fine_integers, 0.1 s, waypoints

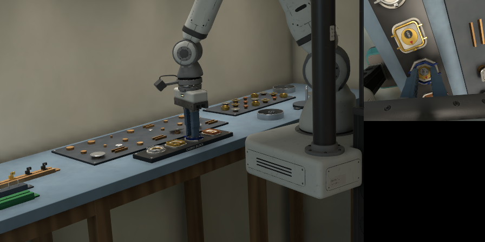R 328 244 29, 0 0 -100, 100 -8 0, 20. Camera -1034 1130 454, 82 -52 -23, -54 -84 -6
32807,24441,2928,-23084,-21287,-7,2035

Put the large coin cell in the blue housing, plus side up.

32791,24423,2988,-23107,-21350,-5,2036
